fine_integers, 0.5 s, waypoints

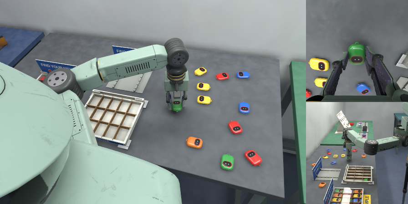R 690 -53 41, 0 0 -100, -26 97 0, 39. Base. Camera 117 -201 736, 60 26 -75, 30 -95 -9
69035,-5294,4096,-4142,31115,18,3905,0,0,0

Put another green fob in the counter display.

66820,-253,4980,-12708,28708,36,3339,-5,8,0
